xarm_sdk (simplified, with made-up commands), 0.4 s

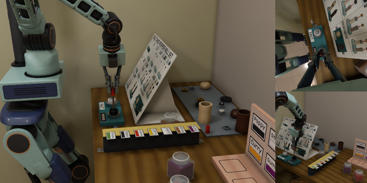R 303 -77 147, 0 28 -96, 100 1 1, 15. Base. Camera 235 -1287 599, 13 92 -36, 99 -14 -1
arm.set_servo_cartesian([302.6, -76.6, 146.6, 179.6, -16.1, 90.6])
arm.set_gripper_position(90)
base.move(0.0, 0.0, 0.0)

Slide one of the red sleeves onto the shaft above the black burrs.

arm.set_servo_cartesian([303.5, -78.0, 87.7, 179.1, -16.0, 90.7])
arm.set_gripper_position(61)
